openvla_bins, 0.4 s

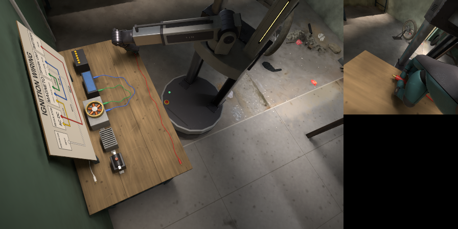R -275 -441 1463, -27 24 93, 89 -30 34, 0, tips 17 38 104, 19 57 103, 7 32 70, -8 28 64, -17 31 56. Base. Camera 2019, 14 -40 -91

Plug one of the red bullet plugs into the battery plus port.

121 121 94 133 107 86 0 128 128 128 128 128 128 128 128 128 128 128 128 128 128 128 128 128 128
